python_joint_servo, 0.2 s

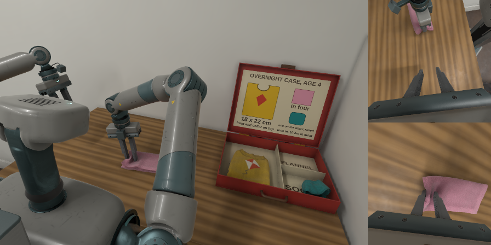R joints 127 -4 -120 93 -54 71 68, 527 69 16, 3 -17 -98, 17 -97 17, 25. L joints 129 63 -105 101 127 -94 -48, 520 344 171, 0 -34 -94, -100 -1 1, 42. Torso joints 458. Base. Camera -207 -337 651, 85 21 -48, 27 -96 6
right.servo_j([2.211, -0.071, -2.096, 1.631, -0.946, 1.236, 1.193])
right.gripper.move(0.025)
left.servo_j([2.259, 1.095, -1.833, 1.758, 2.213, -1.636, -0.841])
left.gripper.move(0.042)
torso.move(0.458)
base.move(0.000, 0.000, 0.000)

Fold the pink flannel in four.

right.servo_j([2.211, -0.084, -2.104, 1.619, -0.944, 1.257, 1.188])
right.gripper.move(0.021)
